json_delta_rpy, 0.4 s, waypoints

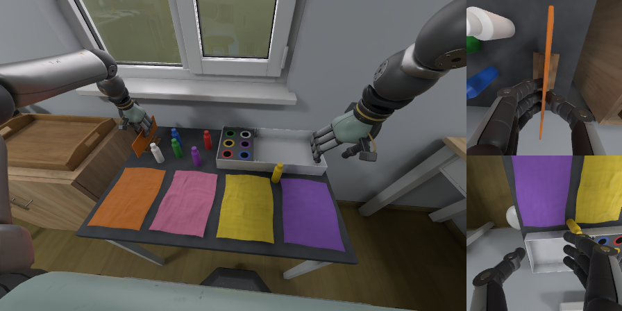R 468 -246 231, 17 0 -98, 1 100 0, 62, tips 0 -41 145, 23 39 146, 0 39 146, -23 39 146. L 671 460 95, 17 1 -99, 0 100 1, 0, tips 0 9 144, 23 -7 146, 0 -7 146, -23 -7 146. Base. Head 5 48. Camera 133 7 569, 66 6 -75, 9 -100 0

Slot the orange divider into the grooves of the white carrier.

{"right": {"grip": 0.50, "thumb": {"thumb_x": 0.0, "thumb_y": -0.4, "thumb_z": -0.1}, "index": {"index_x": 0.0, "index_y": 0.4, "index_z": 0.0}, "middle": {"middle_x": 0.0, "middle_y": 0.4, "middle_z": 0.0}, "ring": {"ring_x": 0.0, "ring_y": 0.4, "ring_z": 0.0}}, "left": {"position": {"x": -25.4, "y": -13.3, "z": 91.6}, "rotation": {"roll": -4.8, "pitch": 0.1, "yaw": -1.1}, "thumb": {"thumb_x": 0.0, "thumb_y": -22.8, "thumb_z": -13.3}, "index": {"index_x": 0.0, "index_y": 12.9, "index_z": -5.9}, "middle": {"middle_x": 0.0, "middle_y": 12.1, "middle_z": -5.8}, "ring": {"ring_x": 0.0, "ring_y": 12.2, "ring_z": -5.8}}, "base": {"forward": 0.0, "left": -0.1, "turn_left": 0.0}}
